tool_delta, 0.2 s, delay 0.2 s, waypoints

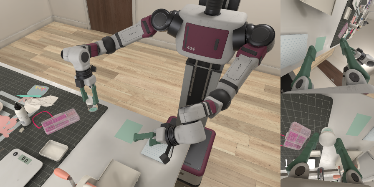R -230 671 710, 9 98 -18, 85 -17 -50, 47. L 16 673 487, -72 62 32, -69 -68 -23, 72. Camera 1563, 0 67 74, 100 0 0

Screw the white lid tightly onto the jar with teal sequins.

R478589514493494469489 L469510555488478457500
